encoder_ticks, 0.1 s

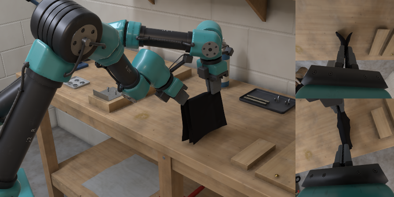R joints -22 28 120 -100 24 99, 647 -40 1073, 66 9 -75, 14 -99 1, 2. L joints -27 59 50 -23 75 -140, 784 -19 1066, 13 1 -99, 13 -99 0, 7. Camera 66 -1029 1609, 38 82 -42, 89 -45 -6
1801,2366,3410,908,2323,3174,2,1743,2720,2616,1788,2898,455,7

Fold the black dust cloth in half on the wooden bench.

1800,2366,3411,909,2323,3174,0,1738,2692,2684,1750,2828,487,6
